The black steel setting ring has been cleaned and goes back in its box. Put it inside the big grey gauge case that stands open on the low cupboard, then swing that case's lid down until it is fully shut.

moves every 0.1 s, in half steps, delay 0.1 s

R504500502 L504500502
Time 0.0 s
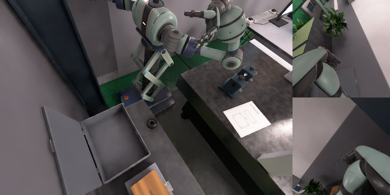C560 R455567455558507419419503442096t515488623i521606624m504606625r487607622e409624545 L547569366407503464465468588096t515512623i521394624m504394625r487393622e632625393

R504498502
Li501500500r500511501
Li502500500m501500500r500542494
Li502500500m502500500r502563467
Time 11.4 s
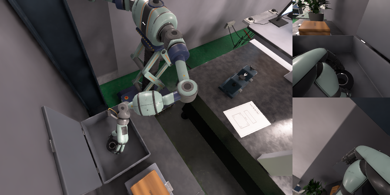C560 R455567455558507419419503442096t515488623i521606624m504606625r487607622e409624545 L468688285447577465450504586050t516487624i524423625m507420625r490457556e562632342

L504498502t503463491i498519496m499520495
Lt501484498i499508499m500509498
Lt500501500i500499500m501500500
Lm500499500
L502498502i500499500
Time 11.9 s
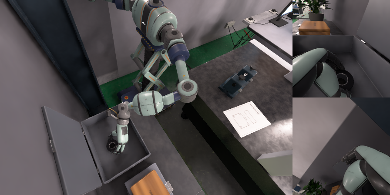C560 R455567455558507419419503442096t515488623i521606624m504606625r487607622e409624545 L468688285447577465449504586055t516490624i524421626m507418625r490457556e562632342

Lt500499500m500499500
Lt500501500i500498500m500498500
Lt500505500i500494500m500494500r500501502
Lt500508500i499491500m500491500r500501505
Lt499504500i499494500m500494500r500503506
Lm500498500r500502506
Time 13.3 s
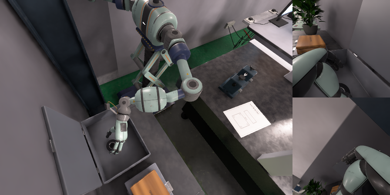C560 R455567455558507419419503442096t515488623i521606624m504606625r487607622e409624545 L467671285448578464463518591062t515492625i524415626m507414625r490460566e567628342

L488438504480524485500t500490500i500510500m500511500e482486499
L486440504480524485500t500494499i500503499m500504499e482484499
L484440504480526485500t500502500i500501500m500501500e480488497
L482442505479526483500t500501500i500502500m500502500e478490497
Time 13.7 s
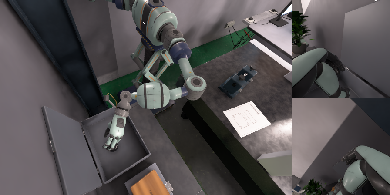C560 R455567455558507419419503442096t515488623i521606624m504606625r487607622e409624545 L464658286451578461484536592042t515481624i524424625m506424625r490460566e569625343

L480438505480524485500t500497500i500502500m500502500e476484497
L480440507480524485500t501479496i499510498m499509498r500499498
L480442507480524485500t500499500i500501500m500501500r500500501
L480440505480524485500t500504501r500500501
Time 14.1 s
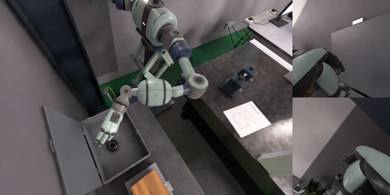C560 R455567455558507419419503442096t515488623i521606624m504606625r487607622e409624544 L459645286454578458507551586027t516472623i523430624m506430624r490460565e569622343

L480440505480526485500
L480440507482526487500
L480440507482524487500
L480442505480524485500
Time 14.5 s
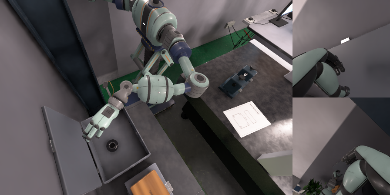C560 R455567455558507419419503442096t515488623i521606624m504606625r487607622e409624544 L454632287454577455529561574038t515480625i524427625m506427625r490460566e568620343

L480442505480524485500
L480442507480524485500
L480442505480524485500e460470497
L478444503482524487500e460466499
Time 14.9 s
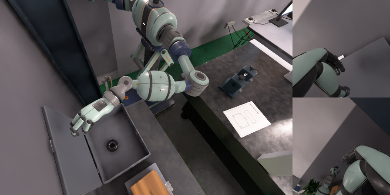C560 R455567455558507419419503442096t515488623i521606624m504606625r487607622e409624545 L449619288455575451549566557038t515480625i524427625m506427625r490460566e566615343

L478452501484522488500
L478464499486518488500
L474472495490512492500
L470482487494506496500
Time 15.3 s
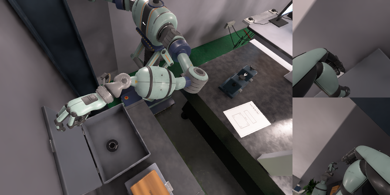C560 R455567455558507419419503442096t515488623i521606624m504606625r487607622e409624545 L443610287454573449563567540038t515480625i524427625m506427625r490460566e561610343

L467498483
L467516483
L478528489
L490532494
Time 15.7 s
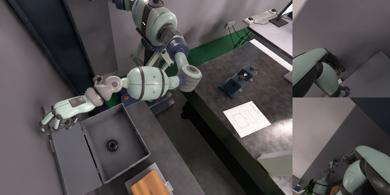C560 R455567455558507419419503442096t515488623i521606624m504606625r487607622e409624545 L435611283454573449564567538038t515480625i524427625m506427625r490460566e553610343

L498526500
L500520500m500497501
L500512500
Lm500497501
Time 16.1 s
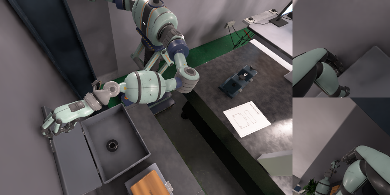C560 R455567455558507419419503442096t515488623i521606624m504606625r487607622e409624545 L435615283454572449564568537037t515480625i524426625m506429625r490460566e553612342

Lm500497501
Li500501500m500496501
hold
L504506504
L512504508500500500500
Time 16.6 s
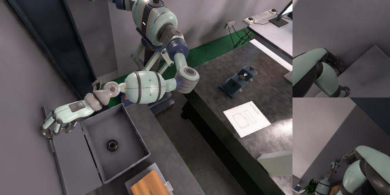C560 R455567455558507419419503442096t515488623i521606624m504606625r487607622e409624545 L435615283454572448563568537038t515480625i524426626m506427625r490460566e554612342

L526500515498500504500m501497501
L543498525498500506500m500501500
L555498532496500506500i500504500
L559498536496500506500i500505499m500502499
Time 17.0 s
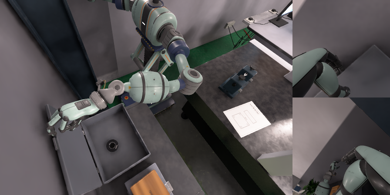C560 R455567455558507419419503442096t515488623i521606624m504606625r487607622e409624545 L441615286451569447561571536041t515480625i524424626m506425626r490460566e563615342

L557496534496500508500m500502499
L555492532496500508500i500505499
L555496532496500506500
L559506532496502502500i500499500
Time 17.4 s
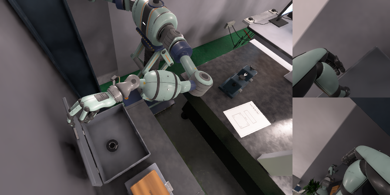C560 R455567455558507419419503442096t515488623i521606624m504606625r487607622e409624545 L453614293447564444557575534037t515480625i524429625m506427625r490460566e577621345

L567518522496502498500i500497501
L576530510498502496500
L580542502498502494500
L582550498496502492500t499498500
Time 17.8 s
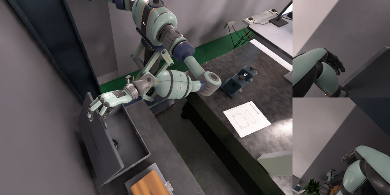C560 R455567455558507419419503442096t515488623i521606624m504606625r487607622e409624545 L468619297448564443558575531039t516481625i524427626m506427625r490460566e592626350

L574560508496502490500t499498499
Re496516494 L565568524496502490500e539524525
L557576532494502492500t499498499e533526525
L551582530494502492500t499497500e529522523
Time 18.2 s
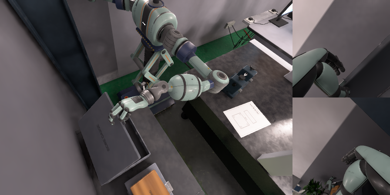C560 R455567455558507419419503442096t515488623i521606624m504606625r487607622e409624545 L483633300451565441563572527039t516481624i524427626m506427625r490460566e605633359

L543586527496502490500e521514517
L535584525496502492500e508516510
L527572519496502494500e498518502
L518560513496502494500t498497499
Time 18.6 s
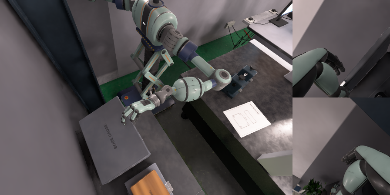C560 R455567455558507419419503442096t515488623i521606624m504606625r487607622e409624545 L492653305455565439568570523038t515480625i524427626m506427625r490460566e613639366

L512546510
L510532508498502498500
L506516506
hold
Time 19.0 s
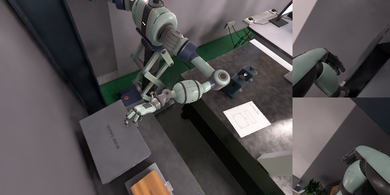C560 R455567455558507419419503442096t515488623i521606624m504606625r487607622e409624545 L494662307455564438570569520037t514479624i524427626m506427625r490460566e614642368

Lt500499500
hold
L504496502
L508500504t500499500
L512504508
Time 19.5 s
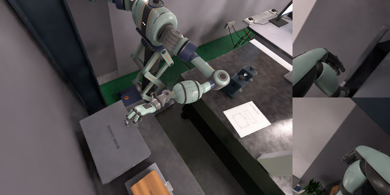C560 R455567455558507419419503442096t515488623i521606624m504606625r487607622e409624545 L494662307455564438570569520038t515479624i524427626m506427625r490460566e614642369

L514506510
L510510508
L506512504
L504510502
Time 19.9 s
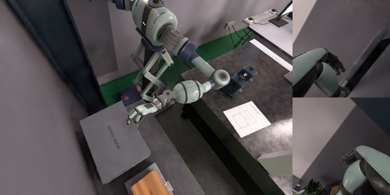C560 R455567455558507419419503442096t515488623i521606624m504606625r487607622e409624545 L496665308455564438570568521038t515480624i524427626m506427625r490460566e615644370

L504508502t500498500
L504504502
L504502504
L502502502
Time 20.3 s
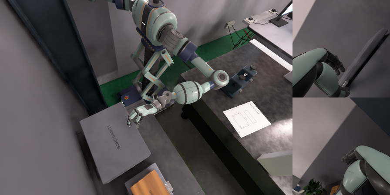C560 R455567455558507419419503442096t515488623i521606624m504606625r487607622e409624545 L496667308455564438570568521039t515480624i524427626m506427625r490460566e615645371

L502502502
L502502502
L502502502
L504502502
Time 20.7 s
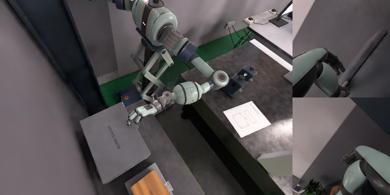C560 R455567455558507419419503442096t515488623i521606624m504606625r487607622e409624545 L496668308455564438570568521039t515480625i524427626m506427625r490460566e615646370

L504502504
L502504502
L502502502
Lt500501500
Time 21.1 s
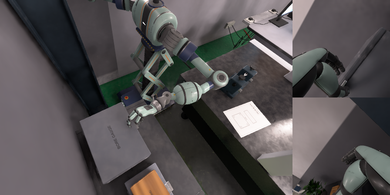C560 R455567455558507419419503442096t515488623i521606624m504606625r487607622e409624545 L496669308455564438570568521037t515478624i524427626m506427625r490460566e615646370

L504498502
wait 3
L504498502
L506496504
hold
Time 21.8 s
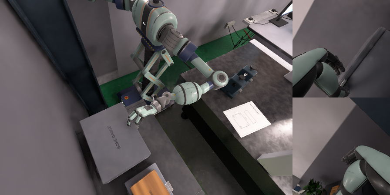C560 R455567455558507419419503442096t515488623i521606624m504606625r487607622e409624545 L496669308456564438570568521038t515479624i524427626m506427625r490460566e615646371

hold
hold
L516498510t500501500m500499500
L531498517t500505500i500496499m500496500
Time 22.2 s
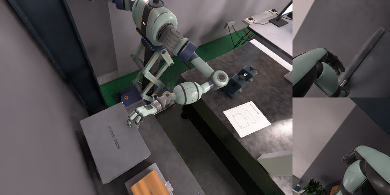C560 R455567455558507419419503442096t515488623i521606624m504606625r487607622e409624545 L497669309456564438570568521038t515480624i524427626m506427625r490460566e616646372

L541496523t500508500i500492499m500492500
L547490525t500510500i500490500m500490500
L545478519t500511500i500489500m500489500
L540464509t500511500i500489500m500489500
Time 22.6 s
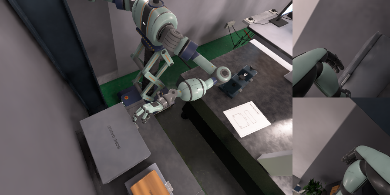C560 R455567455558507419419503442096t515488623i521606624m504606625r487607622e409624545 L506667313455564438570568521060t515490624i524416625m506416625r490460566e623645381

L536450499t500510500i500490500m500490500
L534440493
L530438493
L526444495
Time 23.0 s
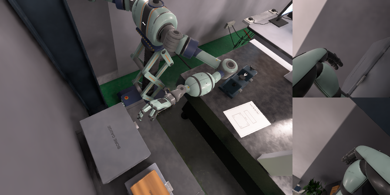C560 R455567455558507419419503442096t515488623i521606624m504606625r487607622e409624545 L513655312455565438570568521079t515500624i524406625m506406625r490460566e628634386

L522456495
L516468496
L510484498
hold
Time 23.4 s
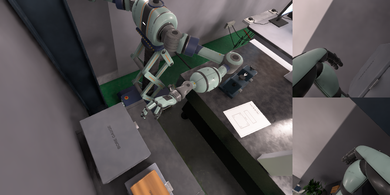C560 R455567455558507419419503442096t515488623i521606624m504606625r487607622e409624545 L516648311455565438570568521080t515500624i524406625m506406625r490460566e629627388

hold
hold
hold
hold
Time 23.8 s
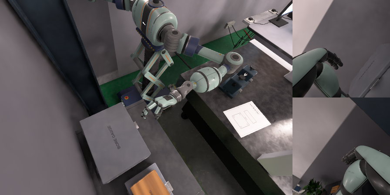C560 R455567455558507419419503442096t515488623i521606624m504606625r487607622e409624545 L516648311455564438570568521080t515500624i524406625m506406625r490460566e629628388

L502498502
hold
hold
hold
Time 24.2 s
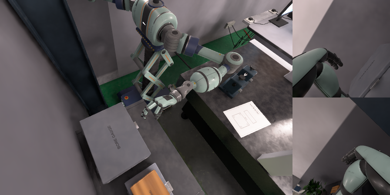C560 R455567455558507419419503442096t515488623i521606624m504606625r487607622e409624545 L516648311455564438570568521080t515500624i524406625m506406625r490460566e629628388

done
